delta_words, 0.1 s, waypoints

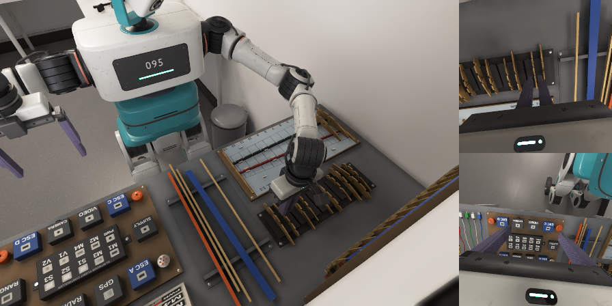R -424 483 374, 0 100 0, 88 0 47, 128. L 169 671 347, 0 100 1, -86 0 -51, 13. Base. Camera 1535, 1 77 64, 100 -1 0

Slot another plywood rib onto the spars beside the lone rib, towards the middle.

R right 0 tipaway 0 L left 13 down 11 near 28 tipnear 1 B500500500
